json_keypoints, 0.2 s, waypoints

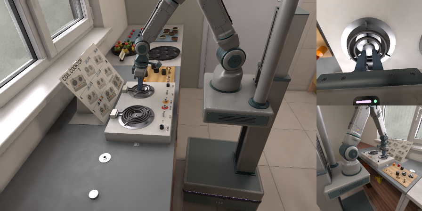R 500 87 85, 14 1 -99, -6 100 0, 13. Base. Camera 214 989 668, 17 -78 -60, -98 -18 -4
{"arm": {"points": [483.6, 85.4, 204.1, 501.3, 70.0, 85.2, 499.4, 103.2, 85.3]}, "base": [0.0, 0.0, 0.000]}

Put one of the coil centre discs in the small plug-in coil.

{"arm": {"points": [487.7, 74.2, 212.6, 504.8, 58.6, 93.7, 502.8, 91.8, 93.7]}}
